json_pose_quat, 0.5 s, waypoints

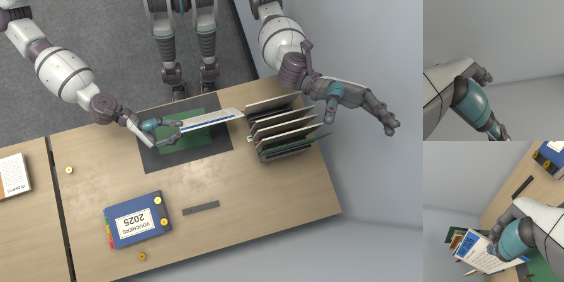R 455 -59 200, -12 99 1, 89 12 -44, 0, tips 22 48 153, 29 69 155, 6 69 154. L 574 372 524, 81 -17 56, -22 -97 2, 119, tips 21 14 152, 30 -130 154, 6 -130 154. Base. Camera 703 12 1189, -19 3 -98, 13 99 1
{"right": {"position": [0.455, -0.059, 0.200], "rotation": [0.626, -0.573, -0.408, -0.337], "gripper": 0.000, "thumb": [0.022, 0.048, 0.153], "index": [0.029, 0.069, 0.155], "middle": [0.006, 0.069, 0.154]}, "left": {"position": [0.574, 0.372, 0.524], "rotation": [0.105, 0.468, -0.043, 0.877], "gripper": 0.119, "thumb": [0.021, 0.014, 0.152], "index": [0.030, -0.130, 0.154], "middle": [0.006, -0.130, 0.154]}, "base": [0.000, 0.000, 0.000]}

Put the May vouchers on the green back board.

{"right": {"position": [0.447, -0.128, 0.156], "rotation": [0.693, -0.671, -0.213, -0.154], "thumb": [0.025, 0.073, 0.143], "index": [0.029, 0.053, 0.148], "middle": [0.006, 0.062, 0.151]}, "left": {"position": [0.574, 0.371, 0.524], "thumb": [0.021, 0.013, 0.152]}}
